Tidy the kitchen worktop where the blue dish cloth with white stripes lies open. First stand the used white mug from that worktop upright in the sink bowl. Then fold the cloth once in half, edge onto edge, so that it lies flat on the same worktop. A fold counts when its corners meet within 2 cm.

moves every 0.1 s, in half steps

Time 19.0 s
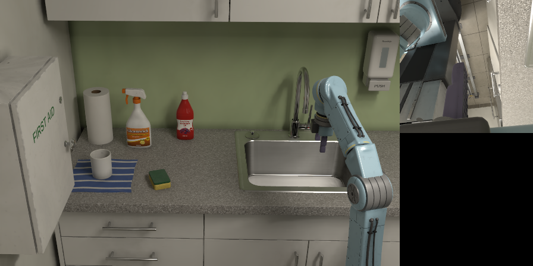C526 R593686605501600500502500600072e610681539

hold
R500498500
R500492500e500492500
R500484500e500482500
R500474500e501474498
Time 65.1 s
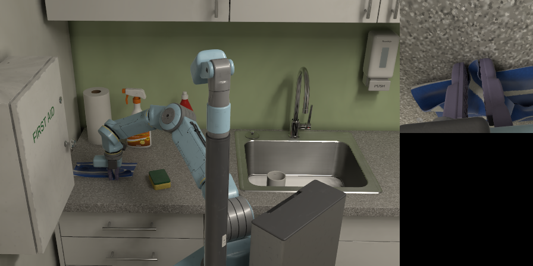C526 R413754669500600500400500499010e477671629

R487502500500500500487
R490500498
R492500499
hold
hold
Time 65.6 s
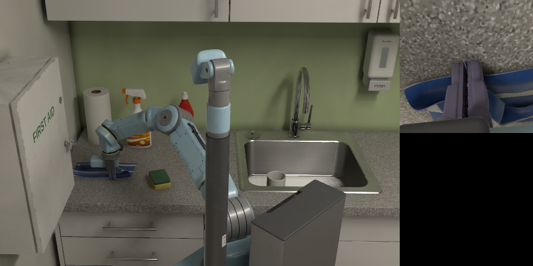C526 R411754669500600500400500499002e475672628

hold
hold
R504484508500498500500
R509468516500496500500
R516462525500496500500
R519466530500494500500
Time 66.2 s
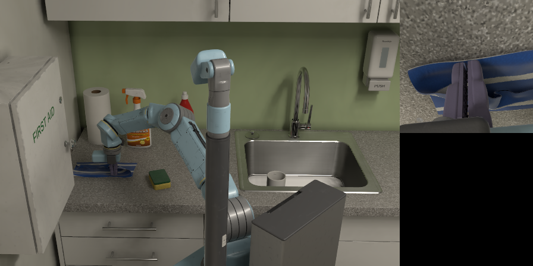C526 R413749672500600500400500496002e476670628

R522470538500494500500
R525478541500492500500
R527492544500492500500
R527502544500492500500
R525514541500492500500
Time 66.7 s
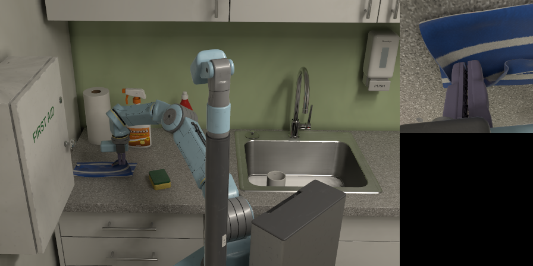C526 R420745683500600500401500489002e479673630

R523524536500494500500
R518528528500494500500
R512526519
R505516510
hold
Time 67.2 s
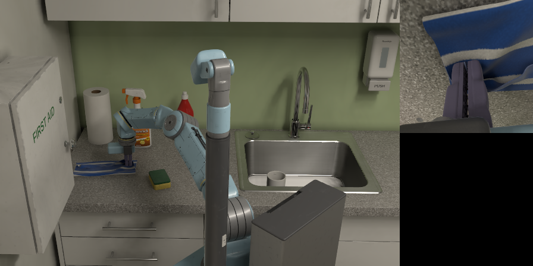C526 R424751690500600500401500485002e479680633

hold
hold
R500500500500500500522
hold
hold
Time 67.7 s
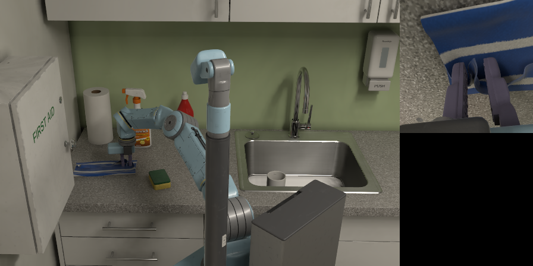C526 R424751690500600500401500485023e479679633

hold
hold
hold
R500490500e504500501
R500476500e504492499
R491462495500500500516e496484492
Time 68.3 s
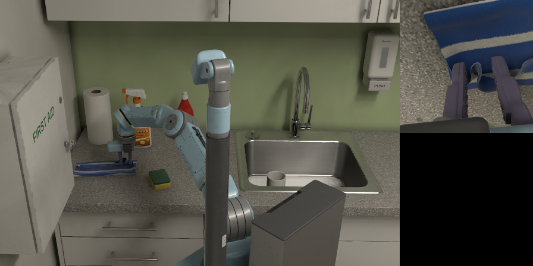C526 R424747690500600500401500485024e480679633

R475458487502502501500
R457468478503504499538
R444484473503506499500
R449502475502504501521
R466514483
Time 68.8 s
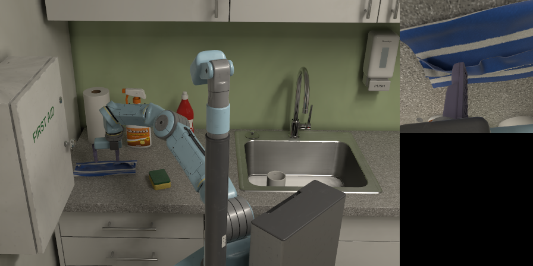C526 R412742684500600502401500488072e472677628

R484514492500502500500
hold
hold
hold
hold
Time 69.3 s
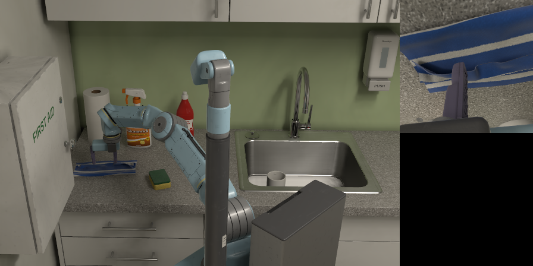C526 R411744683500600502401500489072e470678628

R499518502
R501534504502500501500
R499542508506500500500
R500534513510500502500
R497520525515500501500
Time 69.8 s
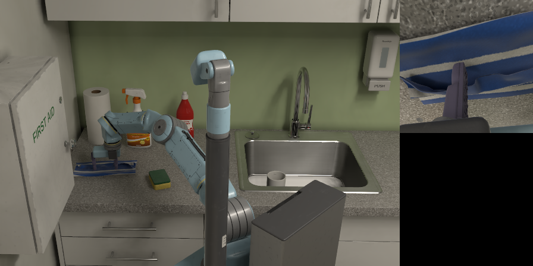C526 R411752685499600507401500489072e470681629

R495504537520500503500
R494496540522500504500
R496492541525500503500
R496492541525500503500
R494490538525500503500
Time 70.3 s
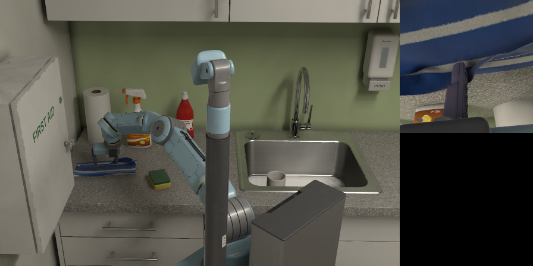C526 R409751697497596529401500489072e469682629

R496488541525500503500
R494488538522498504500
R497490533518498502500
R497494525515500501500
R498496512508500501500
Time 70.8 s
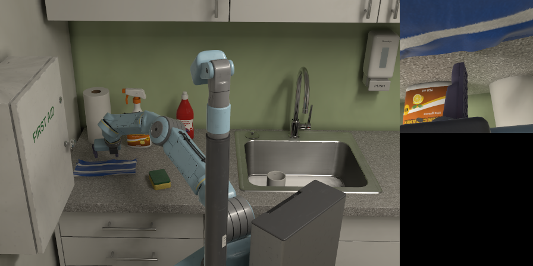C526 R408748705495589545401500489072e468682628

hold
hold
hold
R490490498
R478478496502500501500
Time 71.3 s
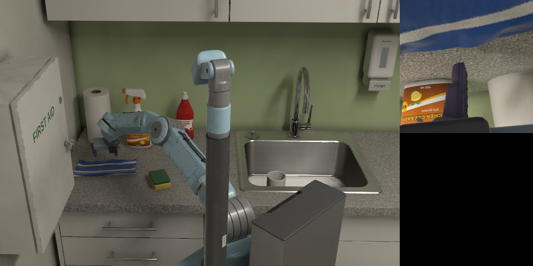C526 R407746705495589545401500489072e468682628

R466480490506500500500
R459488485508500501500
R451496482512500502500e474506484
R453502483513500500500
R459504483511500500500
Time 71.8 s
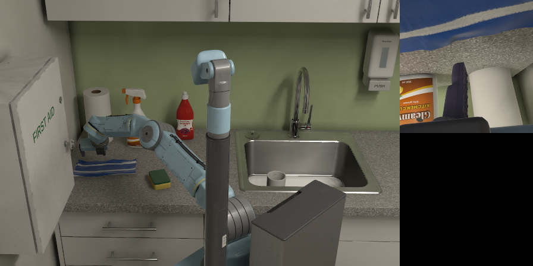C526 R395745701494585553401500489072e460683623

R471502487508500501500
R485500494
R496500499502500501500
hold
hold
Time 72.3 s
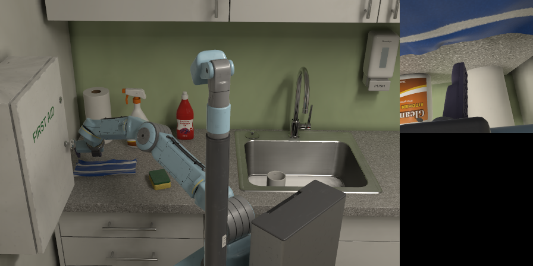C526 R392745700494583556401500489072e457684621

R499512508506500500500
R497524514510500502500
R496528511508500501500
R499524508506500500500
R501524504
